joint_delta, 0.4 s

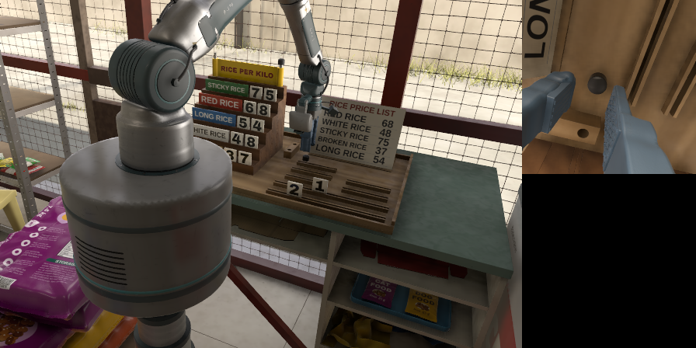R joints 16 53 94 1 34 -107, 594 -156 60, -1 1 -100, -100 -1 1, 33. Torso joints 261. Base. Camera -620 -513 594, 82 35 -45, 41 -91 5

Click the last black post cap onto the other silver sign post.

R499533495496465504500 B500500500
